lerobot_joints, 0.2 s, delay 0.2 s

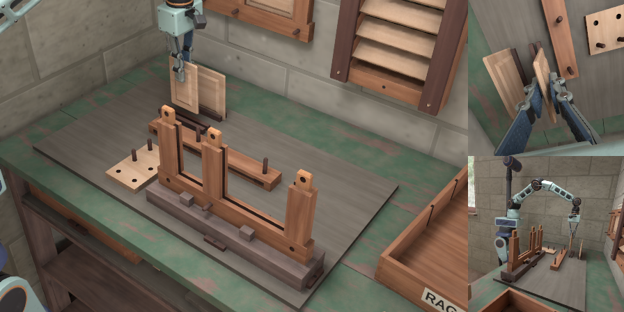R joints 38 56 32 67 -29 64 -78, 617 -233 184, 1 0 -100, -95 31 -1, 13. Torso joints 439. Base. Camera -476 -742 878, 74 25 -62, 33 -94 2
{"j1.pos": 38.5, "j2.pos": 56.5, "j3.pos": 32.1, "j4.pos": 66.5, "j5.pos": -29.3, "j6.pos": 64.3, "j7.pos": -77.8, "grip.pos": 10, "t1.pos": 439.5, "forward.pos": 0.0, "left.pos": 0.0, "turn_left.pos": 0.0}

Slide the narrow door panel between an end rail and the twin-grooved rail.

{"j1.pos": 48.5, "j2.pos": 45.9, "j3.pos": 34.0, "j4.pos": 77.2, "j5.pos": -26.2, "j6.pos": 65.0, "j7.pos": -83.7, "grip.pos": 0, "t1.pos": 439.5, "forward.pos": -0.1, "left.pos": 0.0, "turn_left.pos": 0.0}
